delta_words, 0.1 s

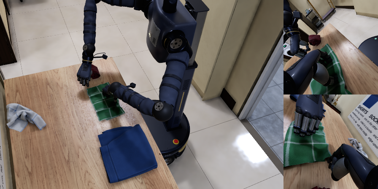R -252 1225 1167, -2 100 -8, -18 -8 -98, 0, tips 21 44 80, 17 49 125, 6 44 74, -10 40 66, -22 38 60. L -92 1231 1072, 0 100 0, 38 0 -93, 54, tips 15 -11 124, 21 -81 125, 4 -80 125, -12 -74 121, -28 -77 109. Base. Camera 2046, 5 74 67, 100 -6 0

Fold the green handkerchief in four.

R left 2 up 27 near 9 tipaway 1 ccw 6t500500500i500500500m501500500r500500500l500500500 L right 1 down 2 near 1 tipaway 0 close 1t500500501i500501500m500500500r500500500l500500500 B500500500
